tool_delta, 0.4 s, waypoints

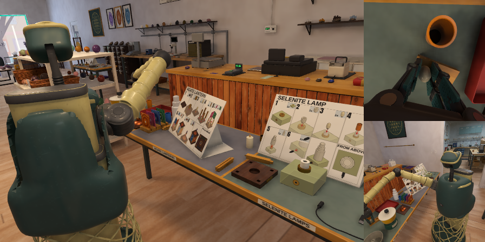R -380 552 1913, 0 100 0, 44 0 -90, 22. Base. Camera 593, -2 35 94, 100 7 0

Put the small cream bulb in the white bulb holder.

R500500493500500500478 B500500500
